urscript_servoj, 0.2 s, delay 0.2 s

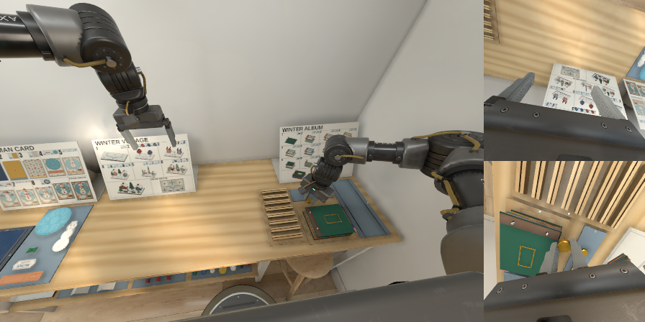R joints 82 50 -105 107 -70 -12 -156, 458 -348 89, 1 0 -100, 85 53 1, 23. L joints 124 22 -120 91 -75 31 154, 562 220 379, 0 0 -100, 0 100 0, 110. Torso joints 802. Base. Camera 130 -10 714, 69 -9 -72, -12 -99 0
servoj([1.4253, 0.8685, -1.8395, 1.8676, -1.2264, -0.2091, -2.7266]) # right
rq_move(202) # right
servoj([2.1654, 0.3886, -2.0867, 1.5806, -1.3003, 0.5445, 2.6937]) # left
rq_move(0) # left
set_torso([0.802])
set_base([0.000, 0.000, 0.0000])

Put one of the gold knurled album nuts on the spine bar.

servoj([1.3825, 0.9121, -1.8604, 1.9678, -1.2021, -0.2745, -2.8128]) # right
rq_move(255) # right
servoj([2.1654, 0.3887, -2.0867, 1.5809, -1.3002, 0.5436, 2.6939]) # left
set_base([0.000, 0.000, 0.0002])
